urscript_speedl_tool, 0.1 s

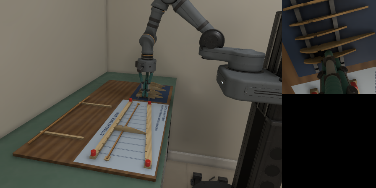R 40 388 1080, 0 100 0, 95 0 32, 8. Base. Camera 1224, 1 34 94, 100 -4 0

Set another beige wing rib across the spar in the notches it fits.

speedl(in_tool([-0.036, -0.021, -0.097, 0.00, 0.00, 0.00]), a=5)
rq_move(245)
set_base([0.000, 0.000, 0.00])
